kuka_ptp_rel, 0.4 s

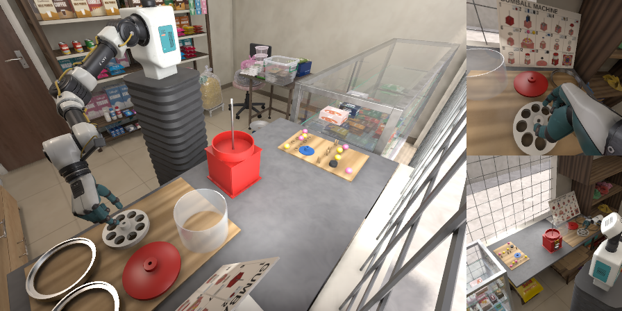R joints 2 63 71 66 -40 33, 448 -656 91, 28 30 -91, 73 -68 0, 26, tips 15 19 124, 15 75 125, 6 43 75, -10 40 67, -21 39 59. Torso joints 432. Base. Camera 943 -788 584, -44 66 -61, 84 54 -3

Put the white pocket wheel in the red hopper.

PTP_REL {A1 1.71, A2 -2.44, A3 -2.35, A4 -0.57, A5 0.22, A6 -2.61}
